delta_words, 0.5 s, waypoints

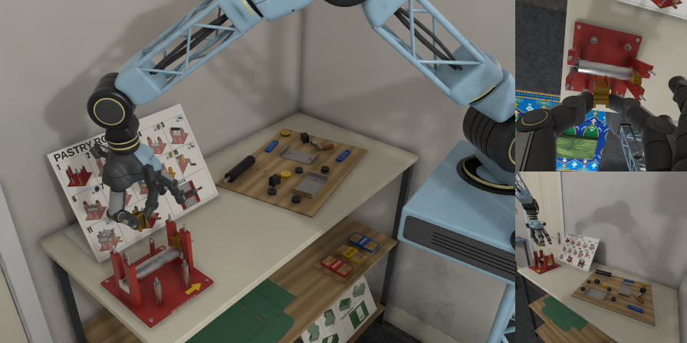R -257 634 854, 3 100 8, 57 -8 82, 12, tips 0 -19 175, 30 95 176, 0 16 177, -30 94 176. Camera 1707, 0 52 85, 100 1 0

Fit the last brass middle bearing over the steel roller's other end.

R left 37 down 43 near 42 cw 7 close 12t500533483i500501500m500451466r500500500
